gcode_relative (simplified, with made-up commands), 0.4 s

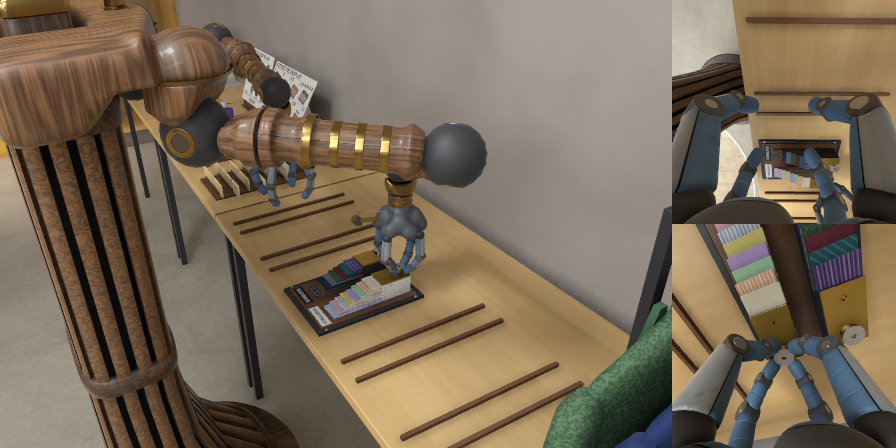R 566 -195 85, 0 0 -100, 92 38 0, 24, tips 0 -22 178, 22 0 179, 0 22 178, -22 0 178. L 410 142 206, 0 0 -100, 73 68 0, 100, tips 0 60 179, 60 0 179, 0 -60 179, -60 0 179. Base. Camera -183 -1224 928, 42 76 -49, 86 -50 -4

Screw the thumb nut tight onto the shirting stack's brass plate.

T1 G91 G1 X-0.1 Y1.2 Z-0.2 A0.0 B-0.1 C-41.2 S9.3
T2 G91 G1 X0.0 Y0.0 Z0.0 A0.0 B0.0 C0.0 S100.6
